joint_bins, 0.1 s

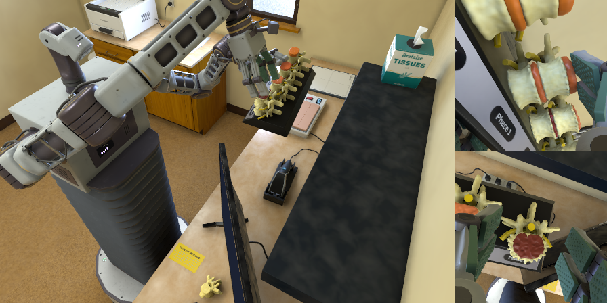R joints 128 -12 -81 51 -86 100 61, 559 195 1501, 46 3 -88, 5 -100 -1, 69. L joints 6 51 30 139 -124 56 108, 539 363 1427, 97 -24 -2, 2 -1 100, 87. Torso joints 454. Camera 811 -440 1957, -34 59 -73, 87 49 -1

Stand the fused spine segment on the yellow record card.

127 131 128 135 128 127 130 157 128 128 128 128 128 128 128 190 128
